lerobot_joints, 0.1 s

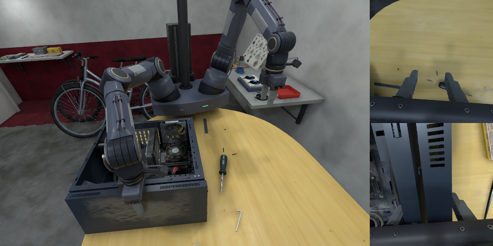R joints 22 71 38 38 -56 83 -76, 651 -323 114, -7 1 -100, 98 -16 -7, 69. L joints -38 24 -45 101 -4 59 78, 443 237 271, 0 0 -100, 98 -17 0, 50. Torso joints 535. Base. Camera 1000 -241 633, -80 17 -58, 24 97 -5
{"right_j1.pos": 21.8, "right_j2.pos": 71.4, "right_j3.pos": 38.1, "right_j4.pos": 37.7, "right_j5.pos": -56.3, "right_j6.pos": 82.8, "right_j7.pos": -75.9, "right_grip.pos": 62, "left_j1.pos": -37.8, "left_j2.pos": 24.5, "left_j3.pos": -44.9, "left_j4.pos": 101.4, "left_j5.pos": -3.5, "left_j6.pos": 58.8, "left_j7.pos": 77.6, "left_grip.pos": 45, "t1.pos": 535.1, "forward.pos": 0.0, "left.pos": 0.0, "turn_left.pos": 0.0}

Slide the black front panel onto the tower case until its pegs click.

{"right_j1.pos": 21.9, "right_j2.pos": 71.2, "right_j3.pos": 38.1, "right_j4.pos": 38.1, "right_j5.pos": -56.3, "right_j6.pos": 82.7, "right_j7.pos": -75.6, "right_grip.pos": 26, "left_j1.pos": -37.8, "left_j2.pos": 24.4, "left_j3.pos": -44.9, "left_j4.pos": 101.5, "left_j5.pos": -3.5, "left_j6.pos": 58.8, "left_j7.pos": 77.7, "left_grip.pos": 45, "t1.pos": 535.1, "forward.pos": 0.2, "left.pos": 0.0, "turn_left.pos": 0.0}
